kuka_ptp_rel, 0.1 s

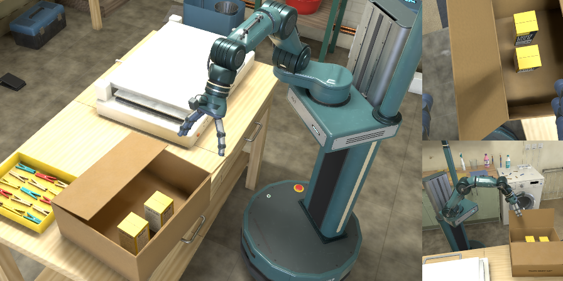R joints 40 -74 29 67 4 55 92, 561 195 1099, 37 32 -87, 53 -84 -9, 106, tips 0 -63 122, 10 62 123, -10 62 123. Torso joints 682. Camera 840 963 1896, -26 -67 -70, -94 33 4

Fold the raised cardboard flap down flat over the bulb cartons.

PTP_REL {A1 -3.36, A2 3.22, A3 2.51, A4 -3.01, A5 1.03, A6 1.57, A7 -1.05}
